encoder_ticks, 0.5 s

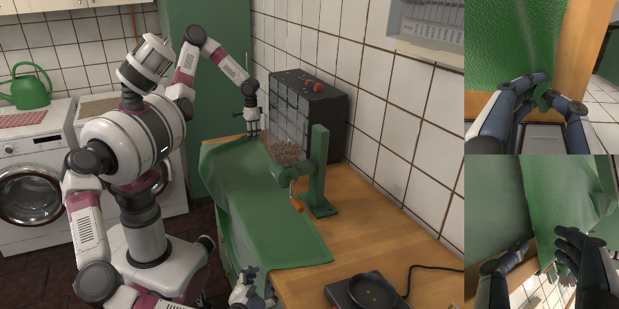R joints 66 39 118 60 -40 -74 -173, 635 -156 836, -4 96 -29, -97 3 24, 42, tips 0 -31 145, 23 29 146, 0 29 146, -23 29 147. L joints 33 136 121 126 -62 -47 -54, 269 557 915, 0 0 -100, -69 72 0, 1, tips 0 5 143, 23 -3 144, 0 -14 147, -23 -4 145. Torso joints 154. Camera 920 -774 1640, -44 76 -49, 88 47 -6
2797,2497,3387,2729,1595,1209,84,42,0,-31,145,23,29,146,0,29,146,-23,29,147,2427,3599,3430,3476,1337,1514,1434,1,0,5,143,23,-3,144,0,-14,147,-23,-4,145,154

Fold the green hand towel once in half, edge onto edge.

2759,2519,3401,2843,1576,1283,122,41,0,-29,145,23,28,146,0,28,146,-23,28,147,2429,3600,3429,3477,1338,1514,1433,1,0,-3,139,23,-2,144,0,-3,143,-23,-1,144,153
